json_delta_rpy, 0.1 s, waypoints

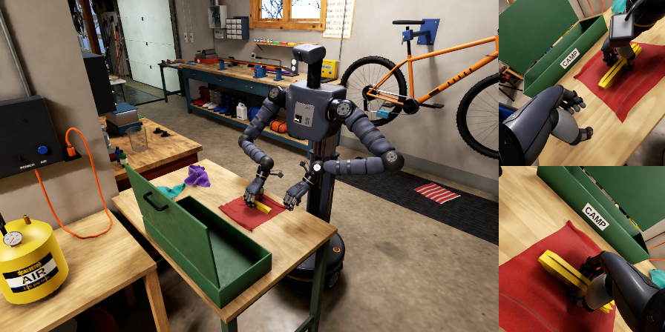R 479 2 16, 4 0 -100, 99 12 4, 41, tips 15 17 125, 21 74 126, 3 73 126, -13 74 122, -27 76 109. L 412 189 73, 3 -8 -100, -95 31 -6, 41, tips 15 -19 125, 21 -74 126, 4 -75 126, -13 -75 122, -28 -77 109. Base. Camera 1371 953 926, -59 -66 -46, -74 68 -2

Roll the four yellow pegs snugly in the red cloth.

{"right": {"position": {"x": 0.1, "y": 0.1, "z": 1.4}, "rotation": {"roll": 0.2, "pitch": -0.4, "yaw": -0.3}, "grip": 0.47, "thumb": {"thumb_x": 0.1, "thumb_y": -3.3, "thumb_z": 0.0}, "index": {"index_x": 0.0, "index_y": 0.1, "index_z": 0.0}, "middle": {"middle_x": 0.0, "middle_y": -0.2, "middle_z": 0.0}, "ring": {"ring_x": 0.0, "ring_y": 1.7, "ring_z": 0.0}, "little": {"little_x": 0.1, "little_y": 0.5, "little_z": 0.7}}, "left": {"grip": 0.42, "thumb": {"thumb_x": 0.1, "thumb_y": 0.5, "thumb_z": 0.0}, "index": {"index_x": -0.1, "index_y": 0.8, "index_z": 0.0}, "middle": {"middle_x": 0.0, "middle_y": -0.1, "middle_z": 0.0}, "ring": {"ring_x": 0.0, "ring_y": -0.7, "ring_z": 0.0}, "little": {"little_x": 0.0, "little_y": -0.2, "little_z": 0.0}}}
